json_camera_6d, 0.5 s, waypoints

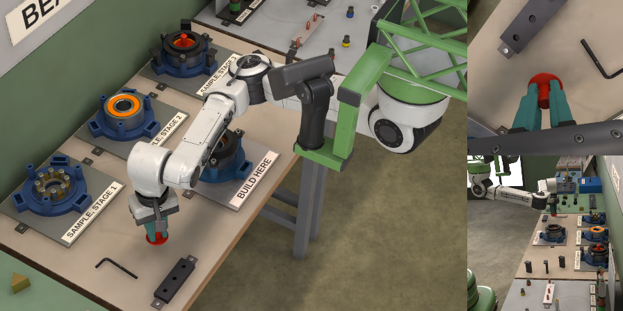R -168 167 1618, -1 68 73, -90 31 -30, 17. Base. Camera 1364, 0 -68 -73
{"arm": {"position": [-0.168, 0.167, 1.618], "rotation": [0.428, 0.665, -0.611, -0.904, 0.309, -0.296], "gripper": 0.017}, "base": [0.000, 0.000, 0.000]}

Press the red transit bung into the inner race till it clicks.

{"arm": {"position": [-0.091, 0.003, 1.693], "rotation": [0.428, 0.665, -0.611, -0.904, 0.312, -0.293], "gripper": 0.009}, "base": [0.000, 0.000, 0.000]}
